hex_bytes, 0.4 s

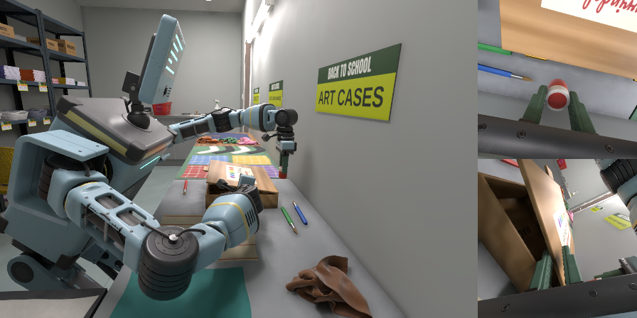R 13 309 862, -10 14 99, 20 -97 15, 17. L 186 275 975, 0 100 0, -6 0 100, 34. Base. Camera 398, 0 23 97, 100 -2 0

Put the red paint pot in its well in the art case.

800800800800800800D9E8D0B03707800800800B89800800800
